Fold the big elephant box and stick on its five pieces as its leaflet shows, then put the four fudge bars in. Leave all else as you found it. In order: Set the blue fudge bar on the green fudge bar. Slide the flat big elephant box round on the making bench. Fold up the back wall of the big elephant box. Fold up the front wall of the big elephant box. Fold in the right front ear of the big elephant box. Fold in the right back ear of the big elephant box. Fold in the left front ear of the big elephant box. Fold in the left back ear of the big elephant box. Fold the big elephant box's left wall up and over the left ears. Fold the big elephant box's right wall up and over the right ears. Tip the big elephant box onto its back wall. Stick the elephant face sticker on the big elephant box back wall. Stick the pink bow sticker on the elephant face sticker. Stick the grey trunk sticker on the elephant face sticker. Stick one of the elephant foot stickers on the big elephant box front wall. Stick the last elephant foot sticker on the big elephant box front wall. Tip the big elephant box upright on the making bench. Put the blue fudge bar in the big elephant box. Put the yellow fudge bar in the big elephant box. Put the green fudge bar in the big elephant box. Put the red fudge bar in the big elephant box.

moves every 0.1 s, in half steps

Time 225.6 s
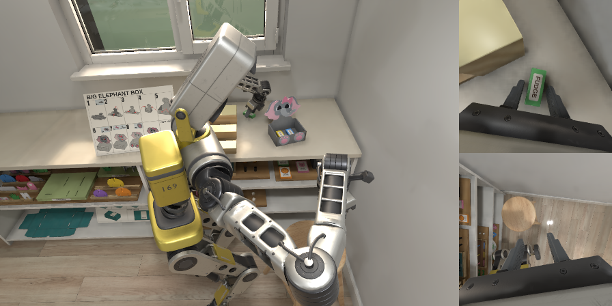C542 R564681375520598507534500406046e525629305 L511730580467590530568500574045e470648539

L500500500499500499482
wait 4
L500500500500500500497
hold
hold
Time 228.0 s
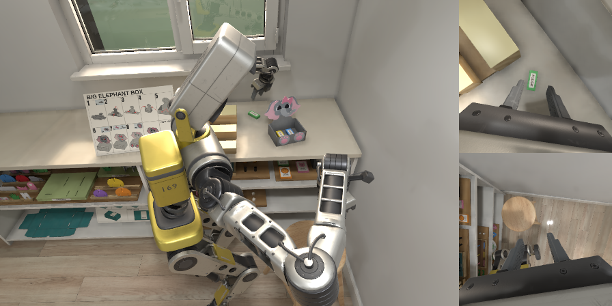C542 R564681375520598507534500406046e525629305 L519702577472590533576500565045e467636540

L474600525501494501500
L482588516501496501500
L490570507
L497538503500498500500
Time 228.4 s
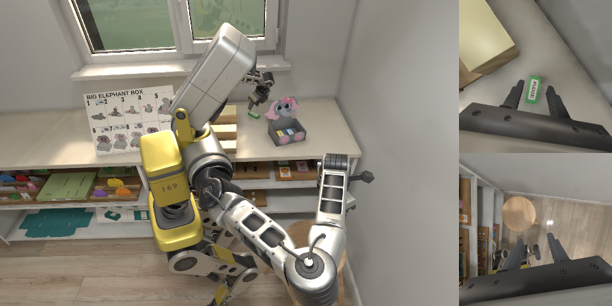C542 R564681375520598507534500406046e525629305 L516719580470590532574501567045e468644540

L500512500
hold
hold
hold
L500520500
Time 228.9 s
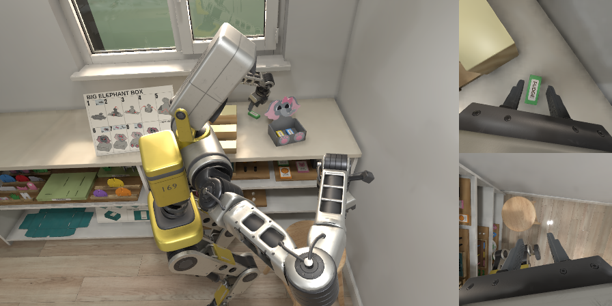C542 R564681375520598507534500406046e525629305 L516719580470590532574500567045e469644540

L500542500500498500500
L500550500
L501544501
L500526500
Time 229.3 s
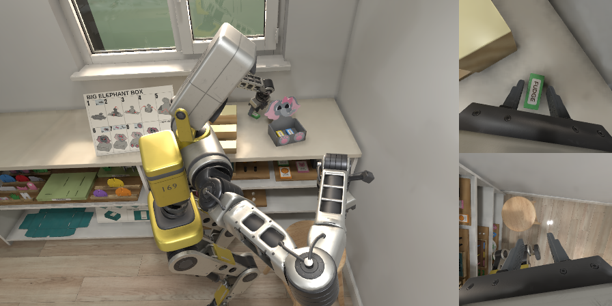C542 R564681376520598507534500406046e525629305 L516727580470590532573501568045e472649538

hold
L500500500
hold
L500500500500498500482
